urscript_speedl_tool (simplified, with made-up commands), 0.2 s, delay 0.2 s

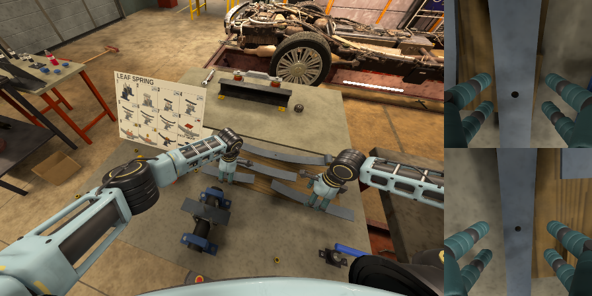R 340 605 244, 0 100 0, 43 0 90, 62, tips 19 -39 131, 19 40 131, -19 39 131, -19 -39 131. L 25 636 357, 0 100 0, -24 0 -97, 58, tips 19 37 131, 19 -37 131, -19 -37 131, -19 37 131. Base. Head -6 52. Camera 664, 0 79 62, 100 0 0

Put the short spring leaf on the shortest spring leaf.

right: speedl(in_tool([0.001, -0.002, -0.001, 0.00, 0.00, 0.00]), a=5)
right: rq_move(112)
right: set_thumb([0.000, 0.000, 0.000])
right: set_index([0.000, 0.000, 0.000])
right: set_middle([0.000, 0.000, 0.000])
right: set_ring([0.000, 0.000, 0.000])
left: speedl(in_tool([-0.004, 0.012, 0.001, 0.00, 0.00, 0.07]), a=5)
left: rq_move(121)
left: set_thumb([0.000, 0.000, 0.000])
left: set_index([0.000, 0.000, 0.000])
left: set_middle([0.000, 0.000, 0.000])
left: set_ring([0.000, 0.000, 0.000])
set_base([0.000, 0.000, 0.00])
set_head([0.00, 0.00])
